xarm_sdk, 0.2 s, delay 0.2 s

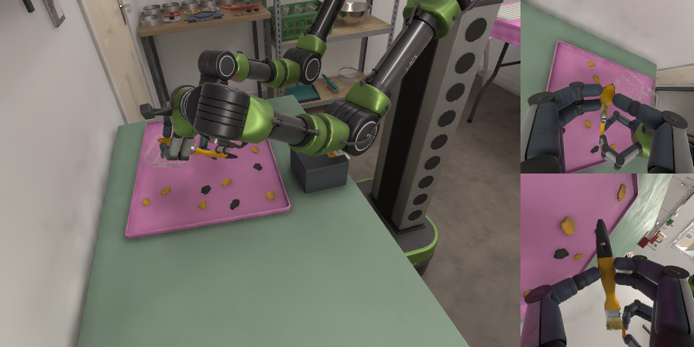R 636 243 933, 0 87 -50, -64 39 67, 15, tips 0 -17 129, 12 16 130, -12 15 130. L 739 292 1031, 50 -43 -75, 0 -87 50, 12, tips 0 15 129, 12 -14 131, -12 -14 131. Base. Camera 663 900 1411, -14 -75 -64, -97 25 -7
right.set_servo_cartesian([635.7, 242.6, 932.9, 126.6, 33.6, -158.0])
right.set_gripper_position(102)
right.move_thumb(0.0, -16.6, 128.9)
right.move_index(11.5, 15.8, 129.8)
right.move_middle(-11.5, 15.4, 130.1)
left.set_servo_cartesian([739.1, 291.6, 1031.0, 146.4, -25.7, 15.8])
left.set_gripper_position(81)
left.move_thumb(0.0, 15.0, 128.9)
left.move_index(11.5, -14.1, 130.7)
left.move_middle(-11.5, -14.2, 130.9)
base.move(0.0, 0.0, 0.0)

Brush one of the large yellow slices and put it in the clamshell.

right.set_servo_cartesian([616.0, 233.3, 917.2, 126.6, 33.7, -157.8])
right.set_gripper_position(1)
right.move_thumb(0.0, -4.6, 121.9)
right.move_index(11.5, 5.8, 124.8)
right.move_middle(-11.5, 6.5, 125.1)
left.set_servo_cartesian([739.3, 291.8, 1030.9, 146.4, -25.7, 15.8])
left.set_gripper_position(0)
left.move_thumb(0.0, 9.6, 126.2)
left.move_index(11.5, -9.7, 128.4)
left.move_middle(-11.5, -9.7, 129.1)
base.move(-0.2, 0.0, 0.0)
